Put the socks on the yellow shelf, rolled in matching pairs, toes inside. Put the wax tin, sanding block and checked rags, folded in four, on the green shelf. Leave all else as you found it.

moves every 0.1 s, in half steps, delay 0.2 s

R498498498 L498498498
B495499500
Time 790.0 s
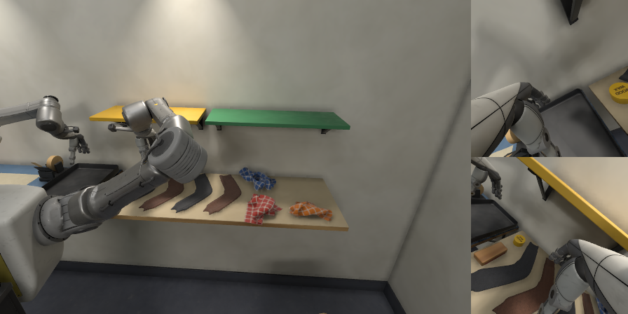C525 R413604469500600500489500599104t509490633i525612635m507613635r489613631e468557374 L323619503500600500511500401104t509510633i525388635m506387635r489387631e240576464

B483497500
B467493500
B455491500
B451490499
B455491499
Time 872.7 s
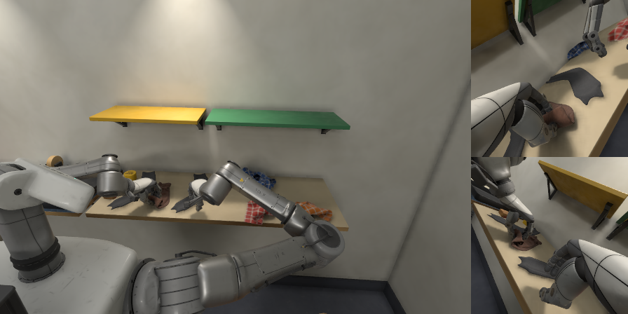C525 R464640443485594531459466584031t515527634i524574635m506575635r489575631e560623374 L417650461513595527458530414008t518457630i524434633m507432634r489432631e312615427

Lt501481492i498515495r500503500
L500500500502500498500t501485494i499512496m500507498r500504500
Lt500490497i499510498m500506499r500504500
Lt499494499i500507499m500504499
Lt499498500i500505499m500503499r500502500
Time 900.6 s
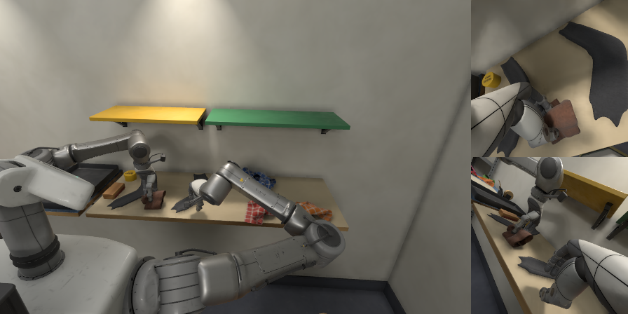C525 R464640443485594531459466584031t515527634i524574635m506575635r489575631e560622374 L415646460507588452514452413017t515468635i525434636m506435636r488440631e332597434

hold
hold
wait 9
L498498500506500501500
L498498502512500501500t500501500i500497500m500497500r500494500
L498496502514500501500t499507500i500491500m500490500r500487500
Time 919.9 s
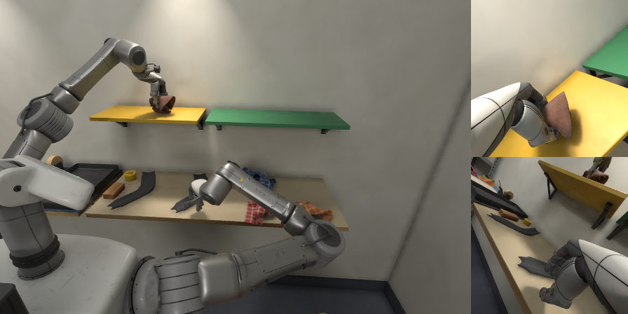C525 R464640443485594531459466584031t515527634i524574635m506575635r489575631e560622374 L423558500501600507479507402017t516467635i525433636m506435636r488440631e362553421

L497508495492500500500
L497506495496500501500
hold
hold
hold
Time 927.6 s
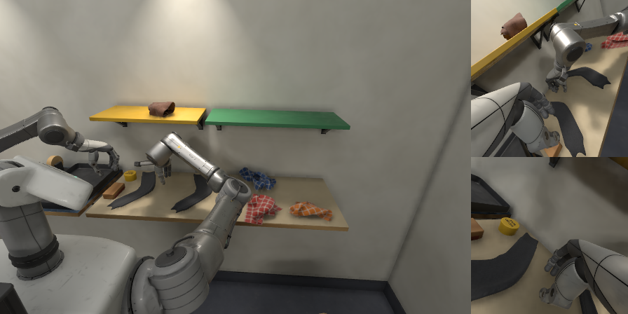C525 R415643497499599515484485598033t515526634i524575635m506576635r489575631e494620428 L378615456505600507443508418034t515474634i525424636m506424635r488423631e283591402

R461504541498506500500 L502556509498504502500
R461504539496506499500 L506554511498504502500
R459504538496506501500 L507554516500504502500
R461502539498504502500 L506550518500504502500
R466502536498504502500 L507546516
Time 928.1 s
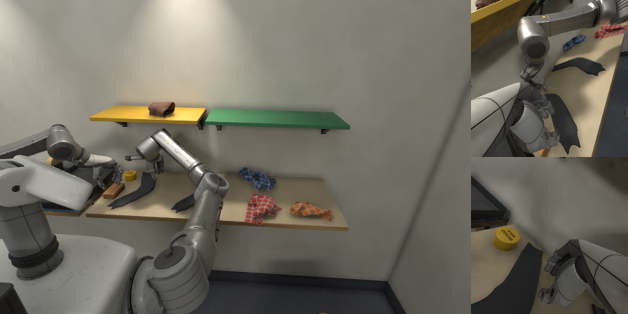C525 R403644508500600510489490599033t515526634i524575635m506576635r489575631e475615431 L378631459503600504440505421034t514474634i525424636m506424635r488423631e283599403

R472504527498504502500 L507544514498502502500
R477504522498504502500e446474497 L506540511e506518509
R487506514498502500500e462476498 L505532507
R494504507e476486499 L504526503
R500508500500500502500e486496499 L502524500
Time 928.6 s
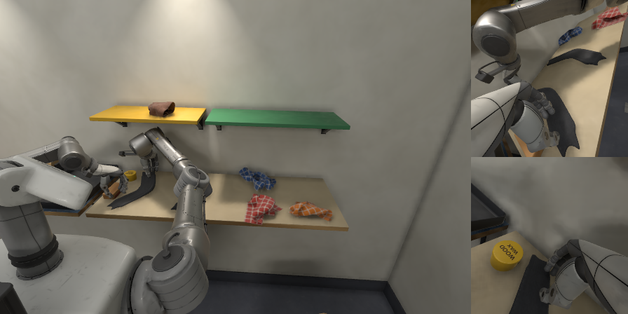C525 R394646517500600506493494600033t515526634i524575635m506576635r489575631e461608430 L379643463502600502438503422034t514474634i525424636m506424635r488423631e285604406

R502510498498500502500e490498498 L502520498e502512502
R504514499 L502516498
R500512498 L502512498
R501516496 L501516496
R502508498 L500510498
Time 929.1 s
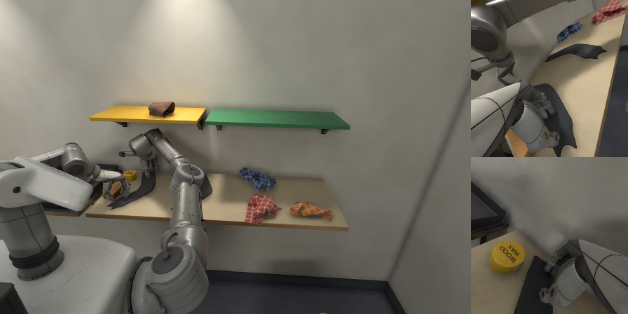C525 R394649517500600504493496600033t515526634i524575635m506576635r489575631e460608430 L379649464502600503438504422034t514474634i525424636m506424635r488423631e284607406

R503504496
Ri500501500
Rt500504500i500498500m500499500r500496500 Lt500501501
Rt500508498i500496499m500497499
Rt501513497i500493499m500496499r500496500 Lt500500501i500503500m500501500r500502500
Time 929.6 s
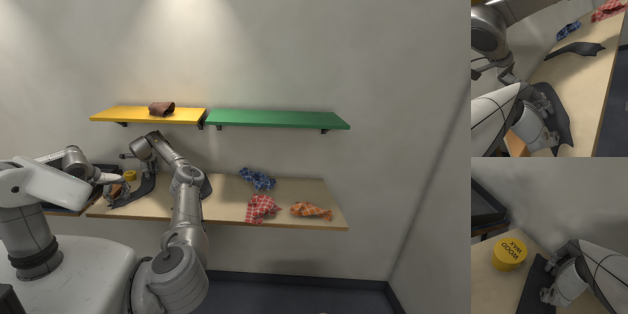C525 R394651517500600504493496600032t515527634i524576635m506576635r489575631e460609430 L379651464502600503438504422034t515474634i525424636m506424635r488423631e284607405

R503502496500500500500t502523493i499487497m500493498r500497500 L504502501t501497500i500506500m500505500r500505500
R503500495t503529489i498484495m500491497 L505502503t501495500i500506500r500505500
R504500493t502524490i499485495m500491497r500497500 L505502503t501494500i500507500m500505500r500505500
R502498490t500516493i499489496m500492498r500496500 L505502503t501495500i500507500m500505500r500505500
R502498490t500515493i499488496r500496500 L505502503t501495500i500507500m500505500r500505500
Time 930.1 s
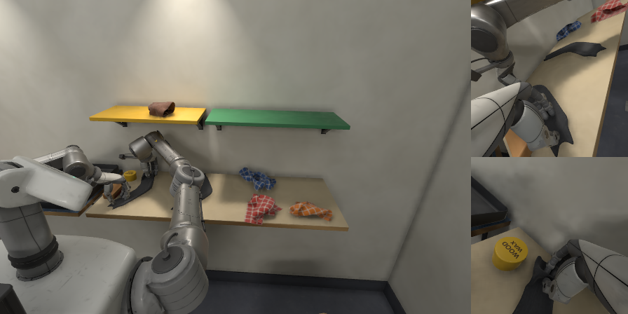C525 R394652517500600504493496600002t519548628i524563632m506568633r489570631e460609430 L379651464502600502438503422029t515473634i525428636m506427635r488427631e285607406

R502498490t500515494i498486496m500495500r500496500 L505502505t501495500i500507499m500505500r500505500
R504498493t500516493i498485495m500495499r500496500 L505502505t501495500i500507499m500505500r500506500
R502498492t501517492i498484494m500494499 L507502504t501495500i500507500m500505500r500506500
R502500490t501518491i498482493m500494498r500496500 L507502504t501495500i500505500m500505500r500506500
R502500490t501518491m500494498 L505500503t501494500i500506500m500505500r500506500
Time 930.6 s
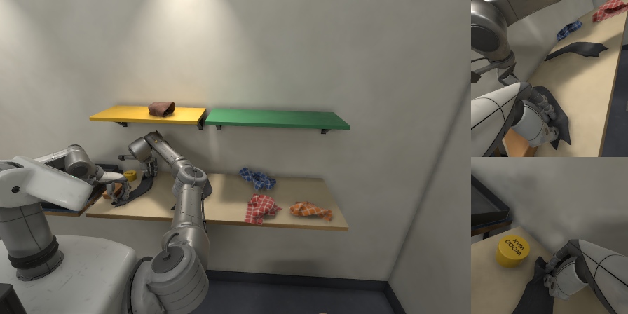C525 R394651515500600504493496600000t519551629i524565634m506562633r489564631e462610430 L380651466502600503438503422012t516466635i525439635m506435635r488436632e286608408

R504500493t501519491m500494498 L505500503t501494500i500506499m500505500r500506500
R504500493t501519491i498481493m499493498r500499500 L505502503t501494500i500506499m500505500r500506500
Rt501519490r500499500 Lt501494500m500505500r500506500
Rt501520490i498480493m499492497 Lt501496499m500505500
Rt501520489i497480492r500498500 Lt500498499m500505500
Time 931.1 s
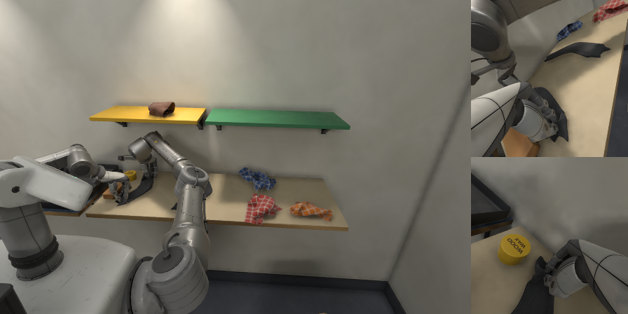C525 R394651513500600504493496600000t519551629i525564635m506561634r489560631e464610430 L382651467502600503438503422000t517460635i526446636m506443635r488445632e287608409

Rt502521489m500493497 Lt502488497i498507498m500502499
Rt502521489i496480492m500492497r500498500 Lt503474490i496513494m500505496
R501502496t502521489 Lt505461482i494520490m499508494
Rt502521489 Lt505460480i493523489m499510494
Rt502522489m500492496r500499500 Lt505461480
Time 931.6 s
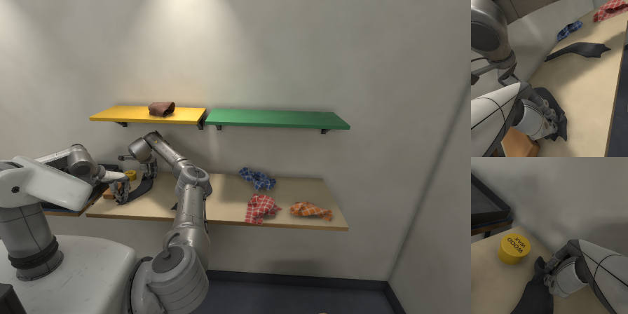C525 R394651513500600504493496600000t519551630i527562635m505559634r489558631e464610430 L382651467502600503438503422000t517458635i526446636m507446635r488448632e287608409

Rt502522488 Lt505461480
Rt502522488i494481492r500499500 Lt505461480
Rt502522488m500491496 Lt505461480
Rt502522488r500499500 Lt505461480
Rt502523488 L502500498t505461480
R501496494502502500500t502523488 L501494494503500496500t505461480
R502488488506504501500t502523488 L502486488508500493500t505461480
R504480482510506500500t502523488i494480491r500499500 L501474484514500491500t505461480
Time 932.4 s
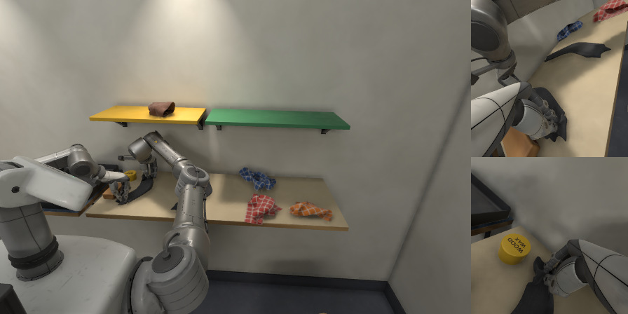C525 R394651513500600505493495600000t519552630i528562635m505559634r489556631e465610430 L382651467503600503438505422000t517458635i526446636m506446635r488448632e287608408

R507470479512508501500t502523488m501490496 L503464478517500487500t505461480
R507466477512508501500t502523487i494479491 L503462476517500485500t505461480
R509468477512510501500t502523487 L505466477517500485500t505461480
R509474477510508500500t502524487 L507470479517500487500t505461480
R512478480508506500500t502524487i497477490m499490495 L508476481515500489500t505461480
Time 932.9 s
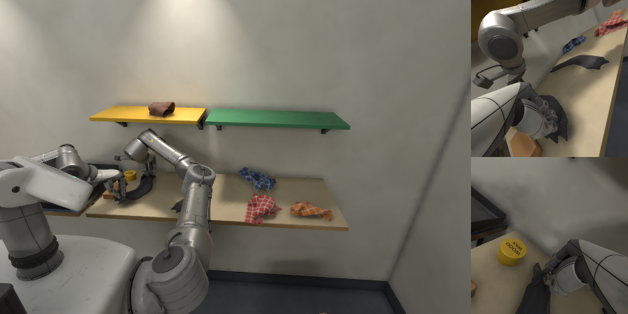C525 R395645509500599514499486599000t519552631i525563636m507559635r489555631e470608431 L382643463513598516439521423000t517458635i526446636m506446635r488448632e282606403

R518482481506504499500t502524487r500499500 L516482481510500492500t505461480
R526484485504504499500t502524487 L524488483508500493500t505461480
R538488484t502524487 L536490483508500493500t505461480
R549488482502502500500t502524487 L549492482505500495500t505461480
R559490482502502500500t502524487e554510497 L559492480505500495500t505461480
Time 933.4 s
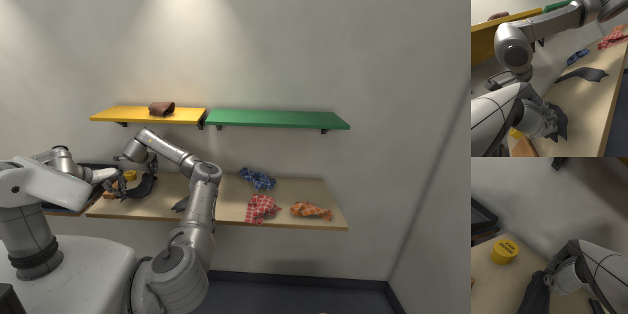C525 R400640505501598521505479598000t519552631i523563636m506559635r489554631e476606431 L387638459521594527442534426000t517458635i526446636m506446635r488448632e279606399

R565490483t502524487e557510494 L568492480507500495500t505461480
R569492484500502500500t502524487e559506492 L572492480t505461480
R573492483500502498500t502524487 L573494483505500497500t505461480
R575492485t502524487 L573494485t505461480
R572494487500502500500t502524487 L571496484502500498500t505461480
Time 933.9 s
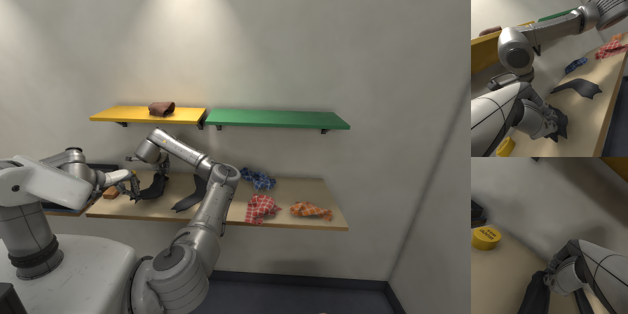C525 R418638501502597522506477597000t519552631i523564636m506559635r489554631e495607428 L405637455525591532443541428000t517458635i526446636m506446635r488448632e292610413

R568496490t502524487 L568496488t505461480
R563496491500500500500t502524487e551512482 L563498491502500498500t505461480
R565498493t502524487 L562498495t505461480
R568500496t502524487 L564500495500500500500t505461480
R570498496t502524487 L567498494500500502500t505461480
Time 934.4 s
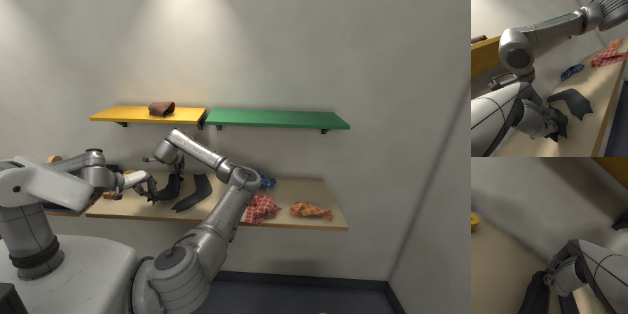C525 R436638498502597523507477597000t519552631i523563636m506559635r489554631e511608423 L423636453526591533444542429000t517458635i526446636m506446635r488448632e309613425

R573500495t502524487 L568500496500500502500t505461480
R572500497498498500500t502524487 L568502496t505461480
R570502498t502524487 L564502497498500502500t505461480
R563500501t502524487 L557502500t505461480
R557500502500498500500t502524487 L553502501498502502500t505461480
